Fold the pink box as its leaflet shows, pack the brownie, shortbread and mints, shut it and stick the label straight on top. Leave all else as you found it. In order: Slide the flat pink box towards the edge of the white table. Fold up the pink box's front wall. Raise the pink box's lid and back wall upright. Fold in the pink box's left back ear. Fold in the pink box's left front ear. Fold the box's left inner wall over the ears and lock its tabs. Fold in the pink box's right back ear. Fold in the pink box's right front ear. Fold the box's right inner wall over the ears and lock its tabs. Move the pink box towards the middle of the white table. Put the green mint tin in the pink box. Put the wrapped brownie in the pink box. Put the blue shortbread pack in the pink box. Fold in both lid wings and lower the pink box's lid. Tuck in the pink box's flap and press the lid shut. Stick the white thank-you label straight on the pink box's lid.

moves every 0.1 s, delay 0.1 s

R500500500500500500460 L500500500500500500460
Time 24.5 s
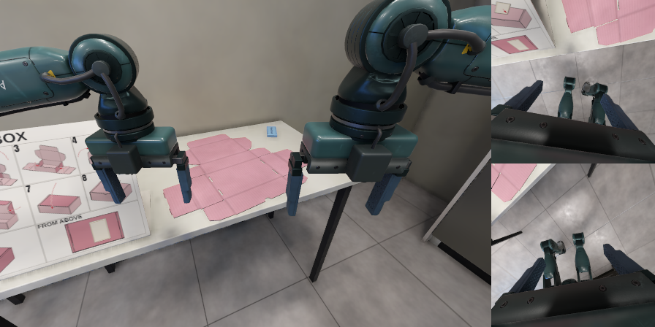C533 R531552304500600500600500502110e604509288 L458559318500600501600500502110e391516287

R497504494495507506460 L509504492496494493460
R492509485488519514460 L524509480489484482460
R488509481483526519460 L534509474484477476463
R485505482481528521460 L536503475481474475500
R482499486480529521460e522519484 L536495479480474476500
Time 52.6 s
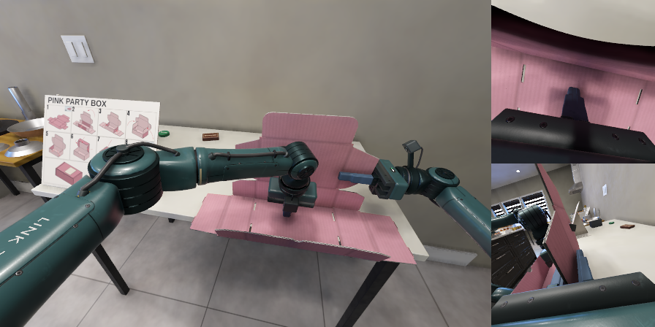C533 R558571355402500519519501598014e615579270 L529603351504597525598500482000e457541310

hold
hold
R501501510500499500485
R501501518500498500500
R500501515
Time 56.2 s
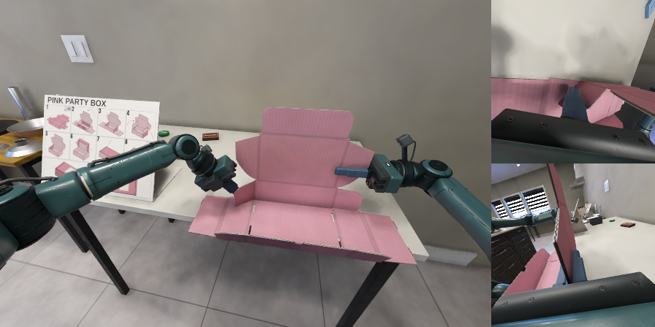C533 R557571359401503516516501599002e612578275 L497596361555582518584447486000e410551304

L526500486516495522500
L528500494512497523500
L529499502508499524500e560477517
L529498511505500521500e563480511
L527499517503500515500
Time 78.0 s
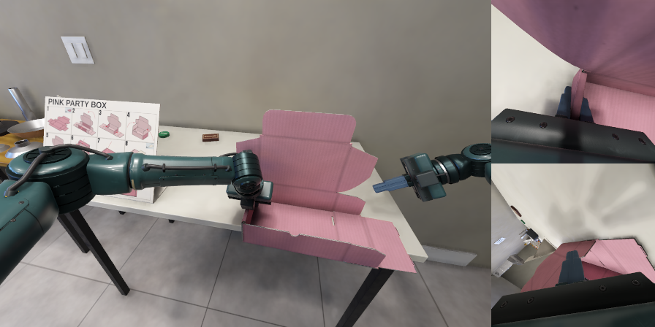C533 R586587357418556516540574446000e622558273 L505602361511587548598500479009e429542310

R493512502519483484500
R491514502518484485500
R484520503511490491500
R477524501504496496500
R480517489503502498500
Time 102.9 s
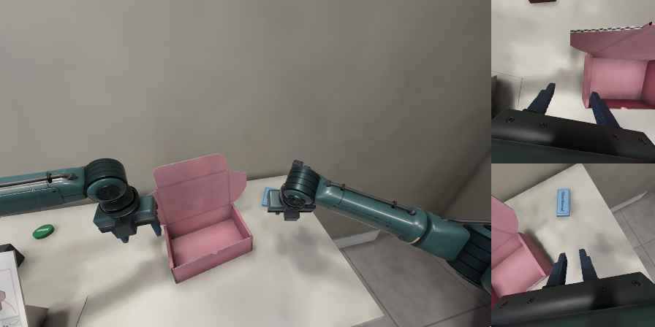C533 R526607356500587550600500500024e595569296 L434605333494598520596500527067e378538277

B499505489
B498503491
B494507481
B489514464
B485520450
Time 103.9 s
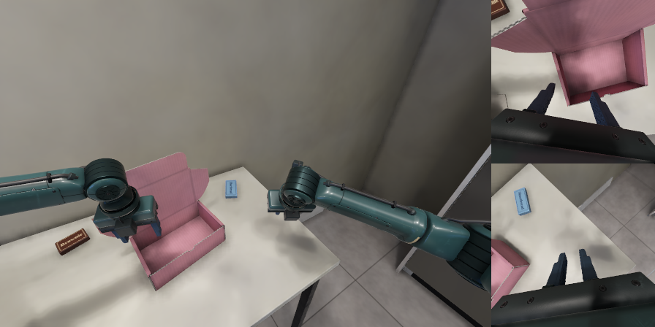C533 R526607356500587550600500500024e594569300 L433605334494598520596500527067e378538275

B482526435
B485522444
B488517456
B492511470
B496505485
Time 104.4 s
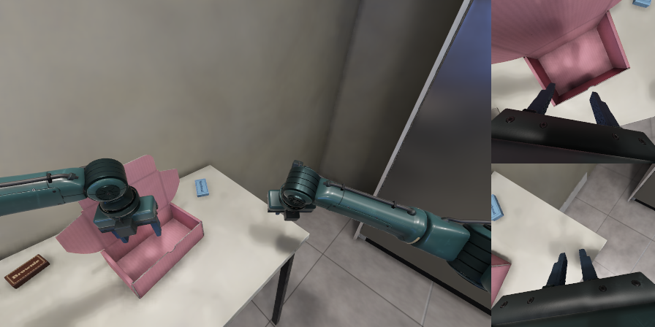C533 R526607356500587550600500500024e594569298 L434605334494598520596500527067e378538277

hold
hold
hold
hold
L478500484498489499500
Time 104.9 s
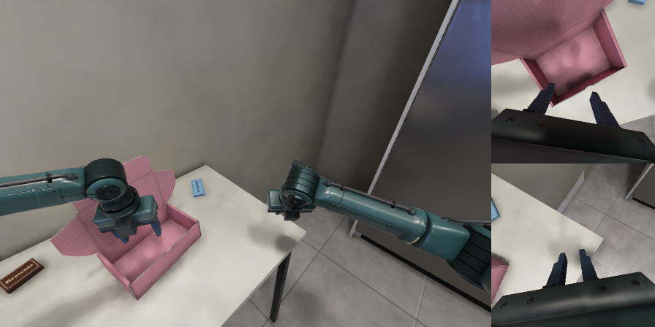C533 R526607356500587550600500500024e594569296 L433605333494598520596500527067e378538277

L456501467497477498500
L446501459496472497500
L448501460496472497500
L449501462496472497500
L448502462496472498500
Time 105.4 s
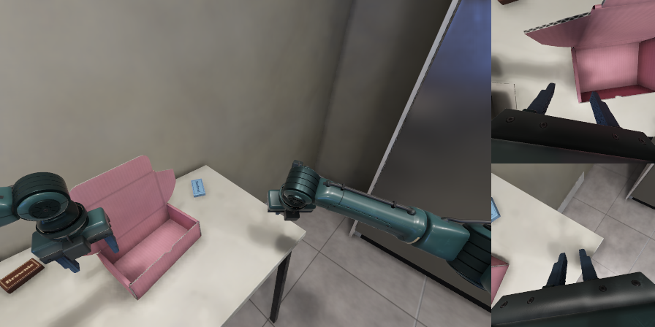C533 R526607356500587550600500500024e594569296 L411605316492599512577498564067e368540256

L446503464496476499500
L444503469498481500500
L441504474500486502500
L440506478501490503500e504504459
L439507480501492504500e506507465
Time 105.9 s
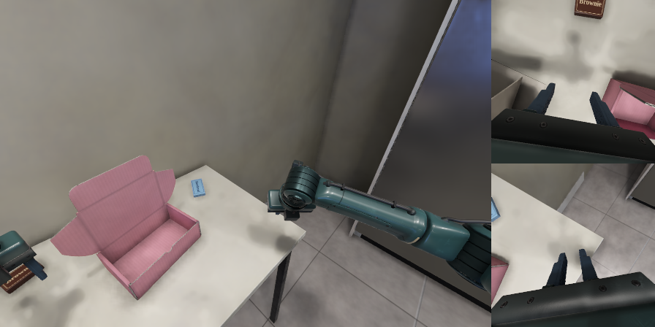C533 R526607356500587550600500500024e594569296 L381607299490599506549500587067e365541227

L438506481502492504500e505504472
L438506481502492504500e505500477
L438509481501493504500e504500485
L439512485502493504500e502500493
L439516487501493504500e500500501
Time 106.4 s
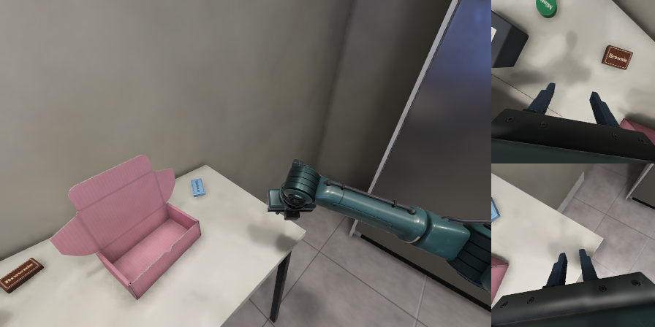C533 R526607356500587550600500500024e594569296 L348611289483598506536500593067e368542213

L439520488501493504500e498503509
L440521491501493504500
L440522491501493504500
L440523491501494504500
L441523491501494504500
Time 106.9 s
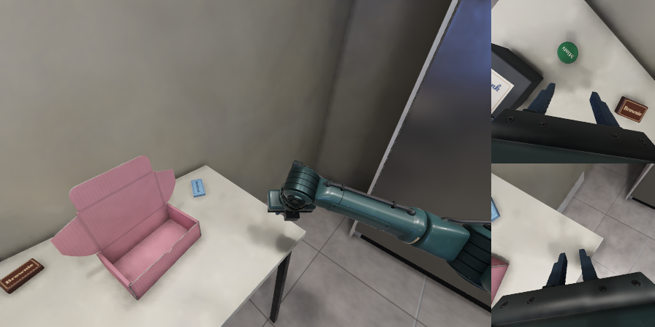C533 R526608356500587550600500500024e594569296 L315622282476597505523500597067e366543218

L445520492501494504500
L464512497501496504500
L485504501
hold
hold
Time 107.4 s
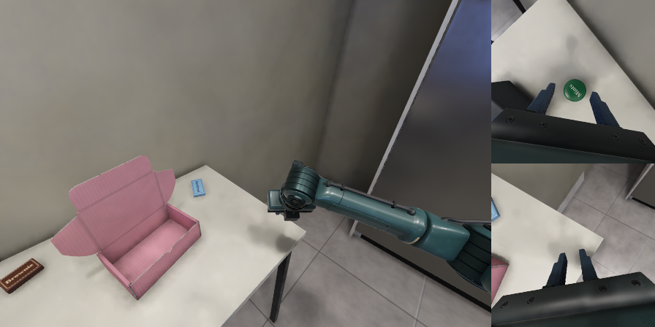C533 R526608356500587550600500500024e594569296 L296629279471596504516500599067e365543235

hold
hold
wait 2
L502513503
L504525505500500500497
L503529503
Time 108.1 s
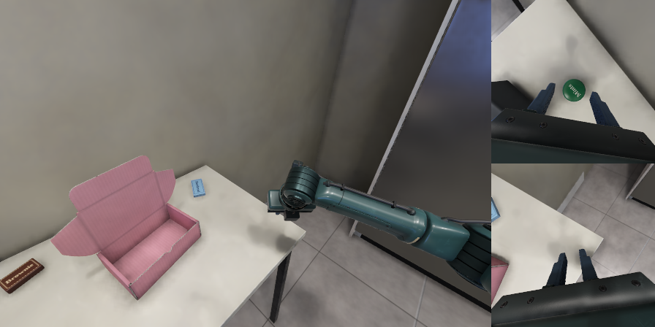C533 R526607356500587550600500500024e594569297 L297631280471596505516500599067e365543237

L501525501e503512516
L500515499
hold
L500499500
L500499500500500500497
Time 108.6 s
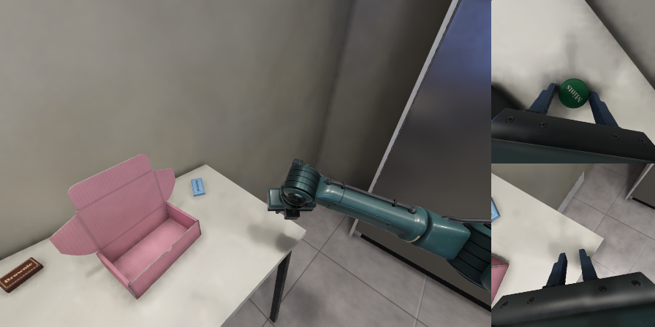C533 R526606356500587550600500500024e594569297 L298640280471596504516500599064e366546243

L500500500
L500500500500500500497
hold
L500500500500500500497
hold
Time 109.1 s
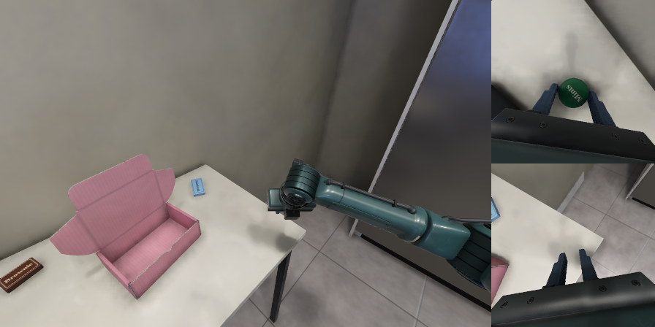C533 R526606356500587550600500500024e594569297 L298640281471596504516500599058e366546243

L500500500500500500497
hold
L500500500500500500497
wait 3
L501488500
L504477501
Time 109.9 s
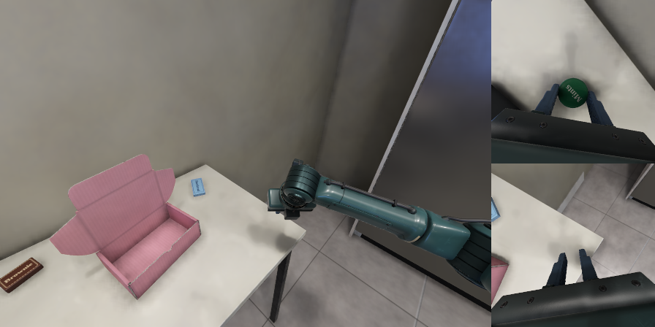C533 R526606356500587550600500500024e594569297 L298640280471596504516501599052e365545242

L523472503500502498500
L543473507499505497500
L553472509499506497500e502493456
Re500500500 L556472509499506497500e504492465
L557472509499507496500e505495471
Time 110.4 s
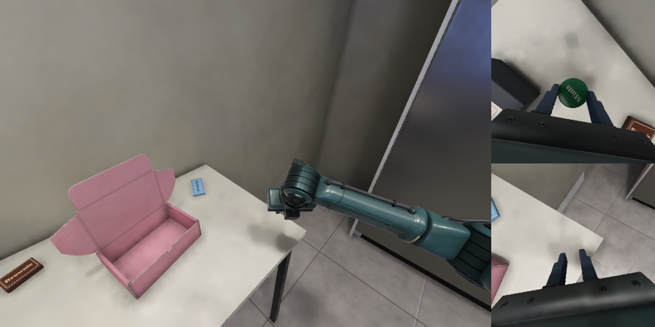C533 R526607356500587550600500500024e594569297 L313627283474596505522500598052e365542224

L557473509499507496500e503498478
L558474510499506496500
L559477510498506496500
L560482512498507495500
L560487515498508495500
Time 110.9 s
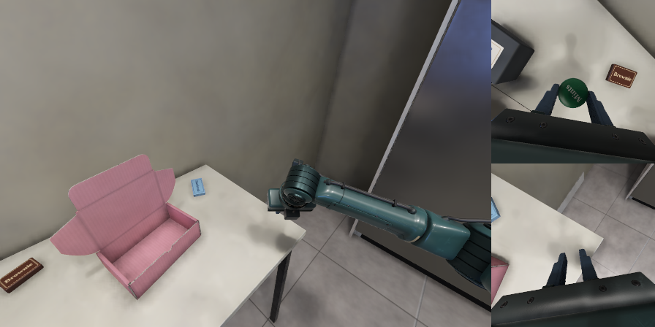C533 R526606356500587550600500500024e594569297 L343612288480598507533500594052e367540213

L561492517498508495500
L562494518498508496500
L562495518498508496500
L561495520498508496500
L558497523498507496500
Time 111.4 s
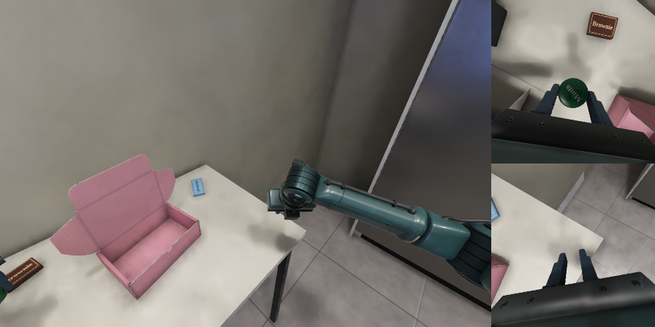C533 R526607356500587550600500500024e594569297 L375607297488599506546500589052e366539222

L553499528499506498500
L547503536500504500500
L540506544502501503500e508505563
L535510549503500504500e515503565
L532511551503500504500
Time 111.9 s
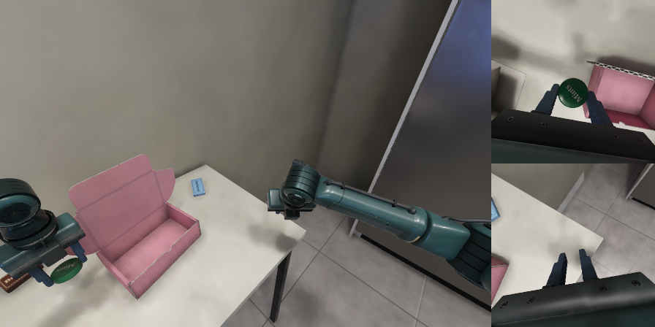C533 R526607356500587550600500500024e594569297 L403608317488599507553501585052e368542256

L529513553504500505500
L526515555505500506500
L523517556505500507500
L520517553505501507500e535509544
L512511535e524505527
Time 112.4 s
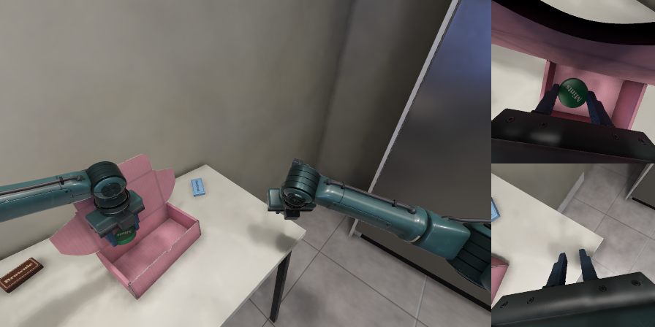C533 R526606356500587550600500500024e594569296 L418616346478597513553501585052e385547285

L504504514e510500511
L499501502501500500500e500500500
hold
hold
hold
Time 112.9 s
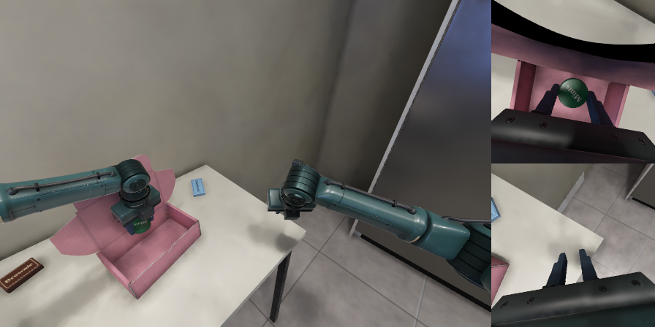C533 R526607356500587550600500500024e594569297 L420618352476596516554500584052e387547288

L499519501
L499537502500499500500
L499546502
L500542501
L500531499e507512504
